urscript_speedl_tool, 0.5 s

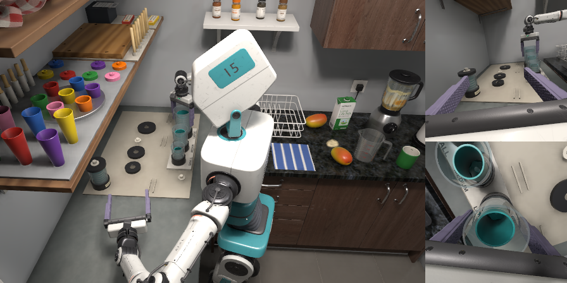R -151 984 1369, -1 100 -1, -82 0 57, 108. L -313 917 770, -19 0 98, 98 0 19, 128. Base. Camera 1105, 1 64 77, 100 -1 0

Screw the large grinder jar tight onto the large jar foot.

speedl(in_tool([0.000, 0.000, 0.000, 0.00, 0.00, 0.00]), a=5) # right
rq_move(69) # right
speedl(in_tool([0.000, 0.000, 0.000, 0.00, 0.00, 0.00]), a=5) # left
rq_move(0) # left
set_base([0.000, 0.000, 0.000])
